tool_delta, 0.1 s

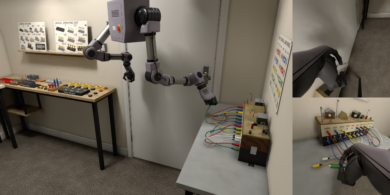R 443 563 1315, 36 91 19, 26 10 -96, 0, tips 15 36 108, 21 52 110, 5 45 64, -12 43 57, -28 40 52. L -180 509 1750, -43 88 -21, -77 -48 -41, 11, tips 15 -28 108, 22 -64 110, 5 -44 74, -11 -40 66, -27 -38 59. Base. Camera 646, -1 35 94, 100 3 0

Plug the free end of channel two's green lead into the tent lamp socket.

R499505498500500503500t502504498i500496497m500500500r500499500l500500500 L500500500500500500501t499500500i500500500m500500499r500499499l500500500
